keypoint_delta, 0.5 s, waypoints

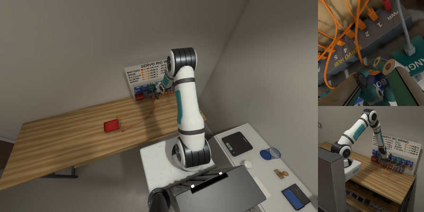R -1 788 749, -21 76 61, -25 -65 72, 36, tips 0 28 100, 9 -5 147, 16 20 108, -15 19 106, -8 -5 148. Camera 950, 0 82 57, 100 0 0

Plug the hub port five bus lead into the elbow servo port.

R501501497497495506499500498t500500500i494510495m500501500r500500500l506511496
